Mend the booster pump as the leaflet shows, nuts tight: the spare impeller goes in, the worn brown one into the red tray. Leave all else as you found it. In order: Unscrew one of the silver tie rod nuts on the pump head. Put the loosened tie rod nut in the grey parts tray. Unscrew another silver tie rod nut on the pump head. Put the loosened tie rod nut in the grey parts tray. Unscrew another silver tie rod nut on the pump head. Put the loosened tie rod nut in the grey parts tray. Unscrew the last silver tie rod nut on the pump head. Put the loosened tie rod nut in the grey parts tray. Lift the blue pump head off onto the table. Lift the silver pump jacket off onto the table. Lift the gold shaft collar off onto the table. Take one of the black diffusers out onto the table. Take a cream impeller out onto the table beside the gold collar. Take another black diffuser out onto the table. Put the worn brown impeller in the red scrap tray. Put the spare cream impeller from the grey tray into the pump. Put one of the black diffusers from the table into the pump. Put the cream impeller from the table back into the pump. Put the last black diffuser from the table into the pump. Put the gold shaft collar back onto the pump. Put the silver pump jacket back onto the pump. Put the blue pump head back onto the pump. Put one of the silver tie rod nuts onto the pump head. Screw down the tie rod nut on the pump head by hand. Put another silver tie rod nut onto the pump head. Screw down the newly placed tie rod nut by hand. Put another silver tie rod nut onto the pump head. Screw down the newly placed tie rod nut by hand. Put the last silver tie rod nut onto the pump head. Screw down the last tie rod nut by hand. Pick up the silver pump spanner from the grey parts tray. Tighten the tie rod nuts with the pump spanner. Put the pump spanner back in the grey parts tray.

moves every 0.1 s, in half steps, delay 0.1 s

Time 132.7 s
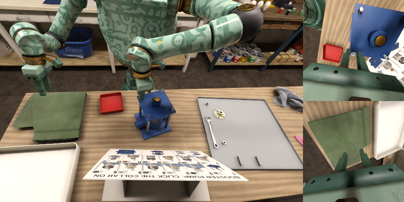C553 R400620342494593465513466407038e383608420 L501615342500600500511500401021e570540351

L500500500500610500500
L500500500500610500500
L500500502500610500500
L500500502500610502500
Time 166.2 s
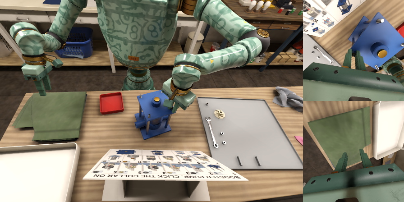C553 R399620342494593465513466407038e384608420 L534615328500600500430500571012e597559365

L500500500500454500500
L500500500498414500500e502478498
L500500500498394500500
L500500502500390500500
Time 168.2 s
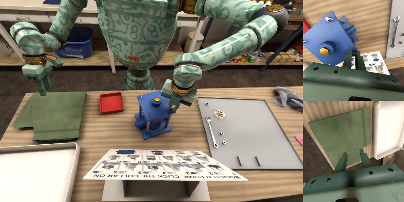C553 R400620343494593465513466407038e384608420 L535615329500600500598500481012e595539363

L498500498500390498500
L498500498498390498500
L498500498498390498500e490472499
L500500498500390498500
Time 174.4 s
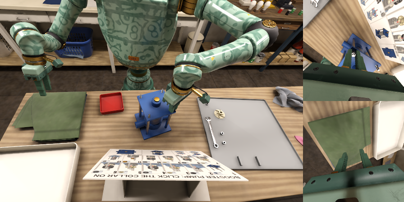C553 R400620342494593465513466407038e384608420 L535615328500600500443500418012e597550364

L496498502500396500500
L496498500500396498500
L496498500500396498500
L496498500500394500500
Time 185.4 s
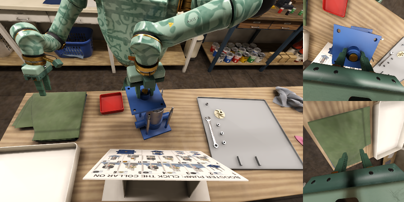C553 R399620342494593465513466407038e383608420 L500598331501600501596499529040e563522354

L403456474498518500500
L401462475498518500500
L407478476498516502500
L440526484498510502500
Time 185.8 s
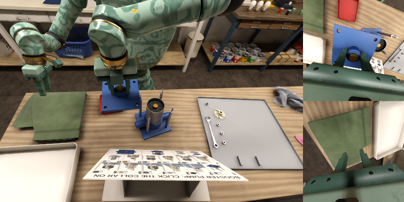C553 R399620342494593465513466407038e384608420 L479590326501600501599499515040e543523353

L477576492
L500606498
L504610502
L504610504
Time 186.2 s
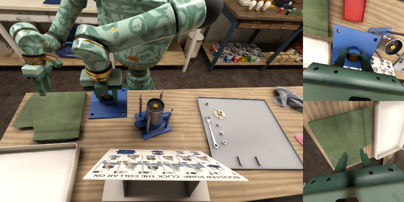C553 R400620342494593465513466407038e384608420 L474606324500600500599500512040e538535350

L504608502
L504608502
L504608502
L502608502
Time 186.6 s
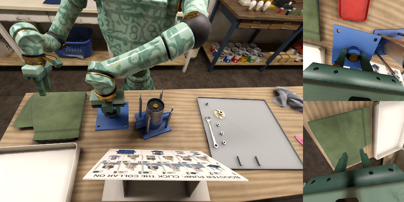C553 R399620342494593465513466407038e384608420 L474630324500600500599500512040e536551350

L502606502e477570509
L504594504e479560510
L504576502
L504552502498502500500
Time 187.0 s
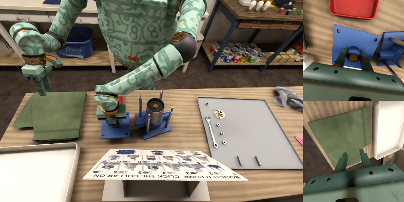C553 R399620342494593465513466407038e383608420 L474653324500600501599500513040e531564352

L504534502498502500523
hold
L502504502
hold
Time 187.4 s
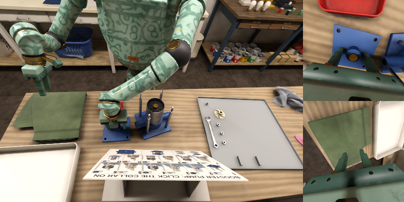C553 R399620342494593465513466407038e384608420 L474657324500600500599500512063e531567353

hold
hold
hold
hold
L500470500
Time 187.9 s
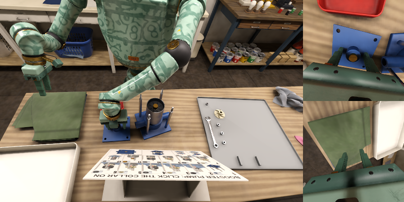C553 R399620342494593465513466407038e384608420 L474657324500600500599500512063e531567353

L500436500
L502410500
L500400502
L500396500e513426491
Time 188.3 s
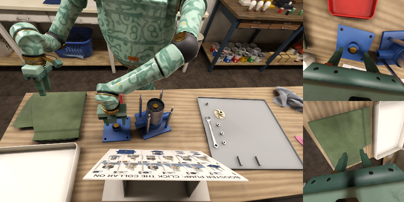C553 R399620342494593465513466407038e384608420 L474641324499600499599501512063e535556350

L500394500
L502394500502498498500
L508398503502498500538
L531410509502494500500
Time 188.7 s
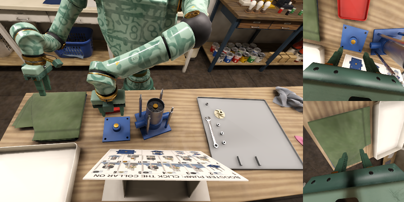C553 R399620342494593465513466407038e384608420 L475619324500600499599500512077e539541349

L558430516502488500500
L583458523502484500500
L598480528502482498500
L602492529502482498500
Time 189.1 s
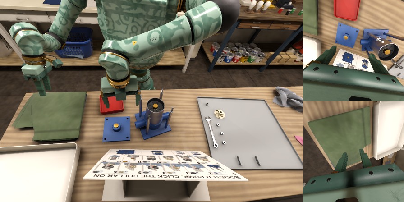C553 R400620342494593465513466407038e384608420 L490609328500600499597500522101e555531350

L602496529502482500500
L600498529502482500500
L594500528502484498500
L573498522502486498500
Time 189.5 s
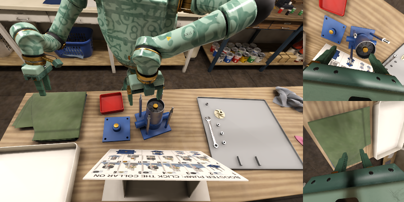C553 R400620342494593465513466407038e384608420 L510609334500600500594500534101e574528355

L552498514500490498500
L529500509500494500500
hold
hold
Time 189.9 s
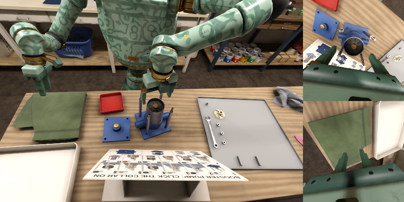C553 R400620342494593465513466407038e384608420 L518609336499600500592501539101e581527358

hold
hold
hold
hold
L500524500
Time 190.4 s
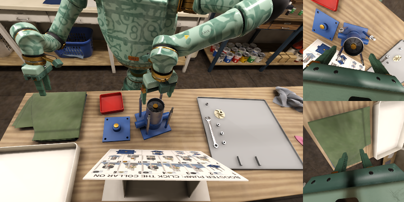C553 R400620342494593465513466407038e384608420 L518609336500600500592500539101e581527358

L500550500
L500566502502502500500
L500564502
L502552502
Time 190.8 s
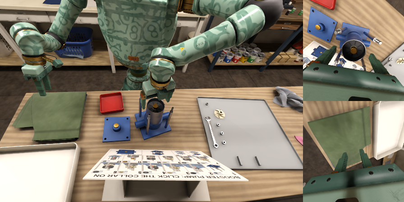C553 R400620342494593465513466407038e384608420 L517621336500600501592500538101e579534355

L502536502
L500518502
hold
L500500500
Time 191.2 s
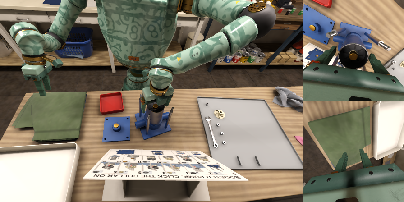C553 R399620342494593465513466407038e384608420 L518626336500600501592500538101e579538355

L500500500498500500460
L500498500498500500460
L500498500500500500460
L500498500500500500490
L500498500500500500490
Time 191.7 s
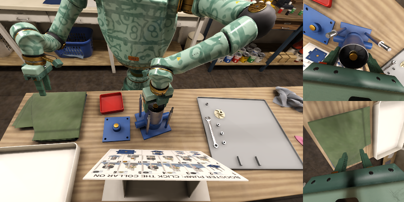C553 R399620342494593465513466407038e384608420 L518626336500600500592500538079e579538355

L500498500500500500490
hold
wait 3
L500484502
L500468500
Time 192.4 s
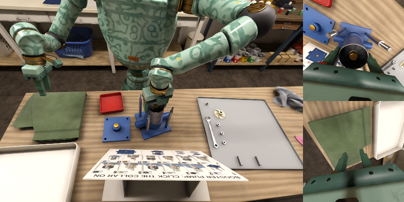C553 R400620342494593465513466407038e384608420 L518625336500600500592500538079e579537355

L498442500
L498422502
L500410502
L500404500
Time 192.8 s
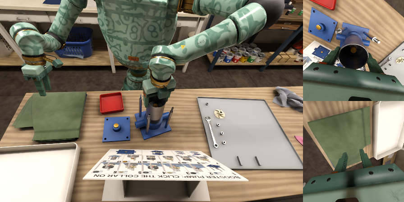C553 R399620342494593465513466407038e384608420 L518611336500600500592500538079e581529358

L498400500
L494402505500498500500
L479418530500492500500
L460440561500484500500
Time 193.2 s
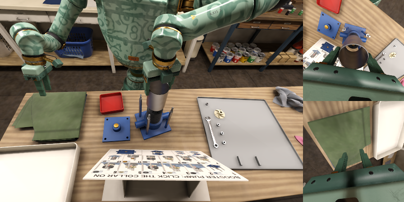C553 R400620342494593465513466407038e384608420 L516592338500600500591500540079e581517362

L445466583500478498500
L440488591500476500500
L440510591500478500500
L447528582500480500500
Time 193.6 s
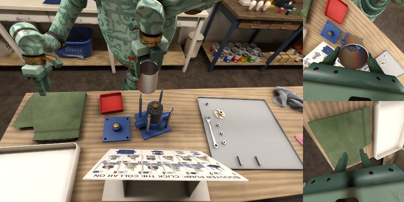C553 R399620342494593465513466407038e384608420 L504590356500600500584500555079e571508363

L466560554500486500500
L485592526
L499608508
L502610502
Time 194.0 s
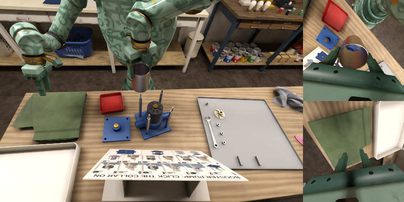C553 R399620342494593465513466407038e384608420 L499607363500600500580500560079e560514357

L502610504
L502610504
L502600502
L502588502
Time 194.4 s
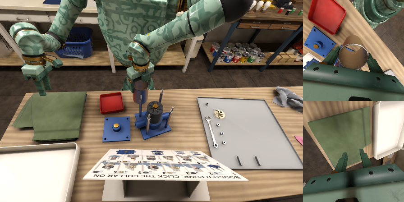C553 R399620342494593465513466407038e384608420 L499630363500600500580500560079e554529351

L500564502
L500542502500500500521
L500518502
hold
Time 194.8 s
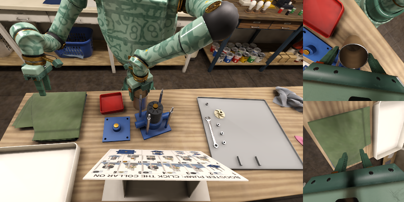C553 R399620342494593465513466407038e384608420 L499640363500600500580500560100e551537349

hold
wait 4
L500502502
hold
hold
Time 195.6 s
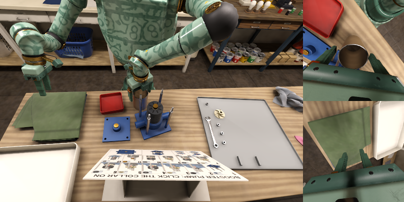C553 R399620342494593465513466407038e384608420 L499641364500600500580500560100e551538349

hold
L502464500
L500428500
L500402500
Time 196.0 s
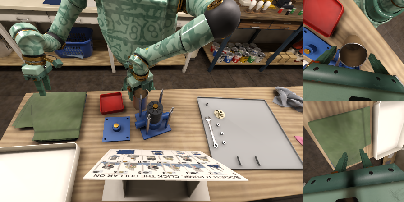C553 R399620342494593465513466407038e384608420 L500634363500600500580500560100e553532350

L500392498
L509392487500504500500
L519404472502508500500
L538438444502514500500
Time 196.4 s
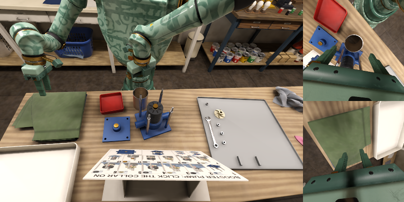C553 R399620342494593465513466407038e384608420 L501612361500600500582500558100e561517356

L554474420500520500460
L562494409500524498460
L559500413500524498460
L547500430500520500479
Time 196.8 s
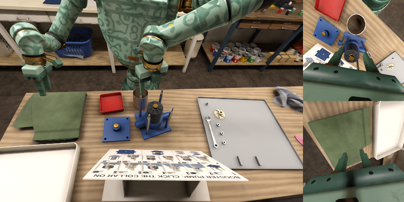C553 R400620342494593465513466407038e384608420 L513609343500600500590500544051e575521358

L535498450500514500500
L519500474
L507500491
hold
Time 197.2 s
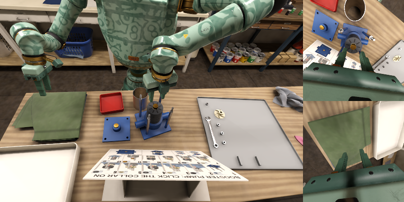C553 R399620342494593465513466407038e384608420 L518609336500600501592500538040e579523358

L500498500
hold
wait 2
L500520500
L500544500
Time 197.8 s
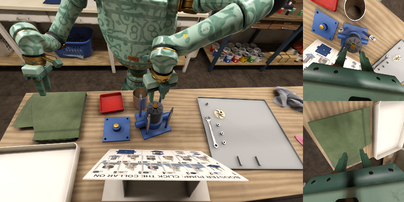C553 R399620342494593465513466407038e384608420 L518610336500600500592500538040e579524358

L500556502
L502554502
L500544502498500500500
L500532502
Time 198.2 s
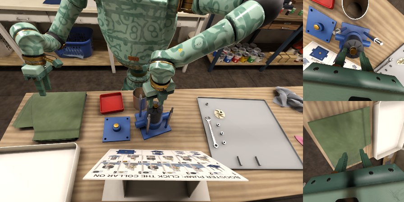C553 R400620342494593465513466407038e384608420 L518622336500600500592500538040e577531355

L500516500
L500504500
hold
L500498502500500500460
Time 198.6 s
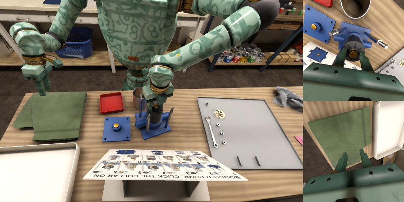C553 R399620342494593465513466407038e384608420 L518624336500600500592500538040e577532355

hold
hold
hold
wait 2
L500488500
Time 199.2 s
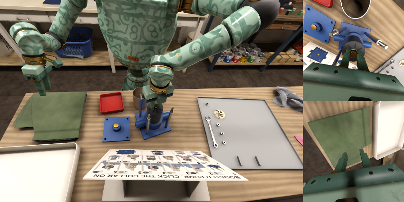C553 R399620342494593465513466407038e384608420 L518624336500600500592500538021e577532355

L500472500
L502446500
L508434497500502500500
L535440486500508500500
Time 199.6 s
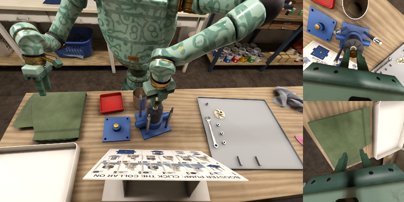C553 R399620342494593465513466407038e384608420 L518614336500600500592500538021e579526357

L567456471500514500500
L590478460500516500500
L598494457502518500500
L598504459502520498500
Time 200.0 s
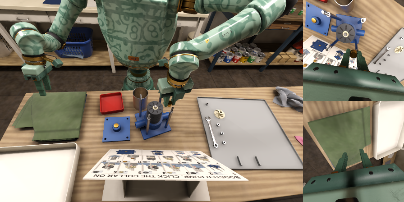C553 R400620342494593465513466407038e384608420 L535608328499600500596501527021e592527364

L598510459500520498500
L592524460498518498500
L583544465498516500500
L554572478500510500500
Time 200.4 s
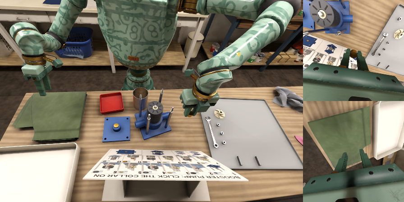C553 R400620342494593465513466407038e384608420 L554614320499600500599501514021e601535369

L525594489500504498500
L506604495
L500606500
L500608502
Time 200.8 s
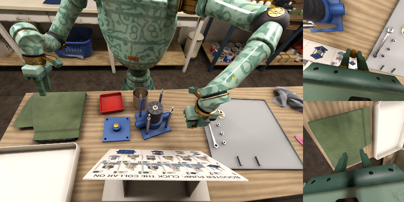C553 R399620342494593465513466407038e384608420 L558634318501600501599499512021e599546366

L498608502
L498598502
L496586502e474546485
L496562502
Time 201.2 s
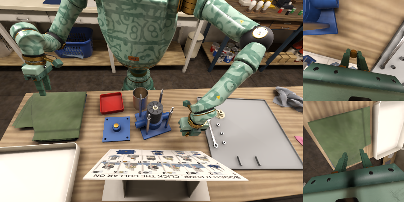C553 R400620342494593465513466407038e383608420 L558655318500600501599499512021e594557362

L496540500498500500519
L498520500
L498512500
hold
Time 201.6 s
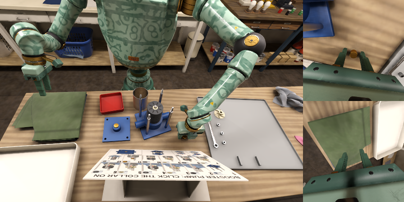C553 R399620343494593465513466407038e383608420 L557661318500600500599500512040e592560362

L500508502
hold
hold
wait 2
L500476502e511494507
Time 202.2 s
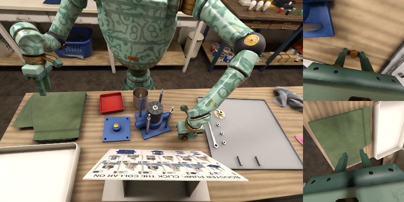C553 R399620343494593465513466407038e383609420 L557661318500600500599500512040e593560362

L500444502e524480514
L500412498e528458515
L498398502
L498388500
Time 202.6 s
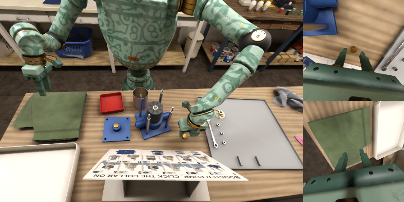C553 R400620342494593465513466407038e383608420 L557648318500600499599500512040e598553365

L498390500
L498390500
L500390502
L498388500
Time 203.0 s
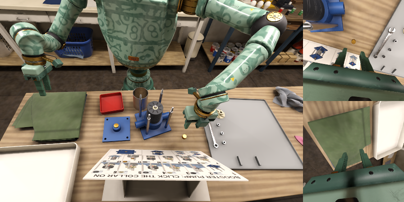C553 R400620342494593465513466407038e384608420 L557625318500600499599500512040e603542369

L498390500e504444516
L498390500
L494394503
L471422515502494500500
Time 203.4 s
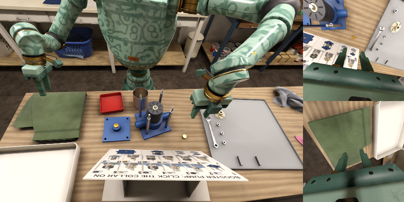C553 R399620342494593465513466407038e383609420 L557602318500600499599500512040e604532372

L443460526502490500540
L421500535502486500540
L412528538500482500537
L408542542500482500500
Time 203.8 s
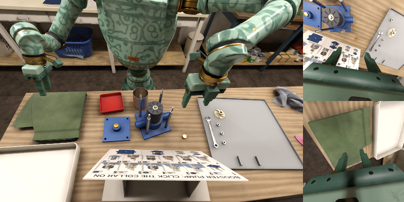C553 R399620342494593465513466407038e383609420 L545596323500600500598500520092e598527369

L408542542500482502500
L412542542500482502500
L418538539500484500500
L433532531500488500500
